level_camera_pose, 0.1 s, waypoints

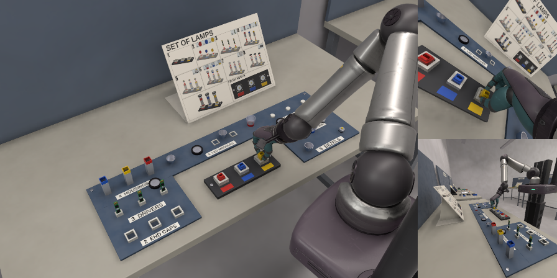R 144 925 861, -2 100 1, -53 -2 85, 7, tips 15 31 124, 15 62 125, 7 45 63, -11 42 56, -22 42 51. Camera 962, -2 70 71, 100 3 0
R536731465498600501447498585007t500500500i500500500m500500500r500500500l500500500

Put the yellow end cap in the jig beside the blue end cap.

R536731465498600501447498585011t500497500i500503500l501499501
